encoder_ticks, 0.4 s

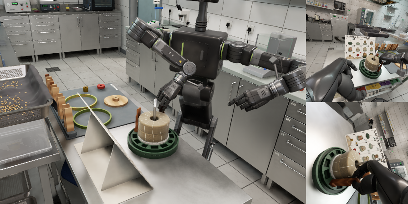R joints 111 1 -118 111 67 -92 103, 407 -20 162, 6 -43 -90, 100 1 7, 3, tips 15 37 124, 25 55 126, 6 56 126, -10 43 56, -22 42 51. L joints 82 75 -74 87 137 -72 -7, 431 317 292, -35 -62 -70, -87 49 0, 43, tips 15 -7 124, 15 -86 125, 6 -44 74, -10 -40 66, -22 -39 59. Torso joints 369. Base. Camera 1427 405 741, -81 -38 -45, -45 89 5
3306,2056,703,3310,2807,1005,3221,3,15,37,124,25,55,126,6,56,126,-10,43,56,-22,42,51,2984,2901,1201,3035,3610,1234,1963,43,15,-7,124,15,-86,125,6,-44,74,-10,-40,66,-22,-39,59,369,0,0,2048

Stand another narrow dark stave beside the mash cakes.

3306,2057,704,3311,2806,1006,3222,4,15,36,124,25,56,126,7,57,126,-10,43,56,-21,42,51,2984,2901,1201,3034,3610,1233,1963,43,15,-7,124,15,-86,125,6,-44,74,-10,-40,66,-21,-39,59,369,0,0,2048
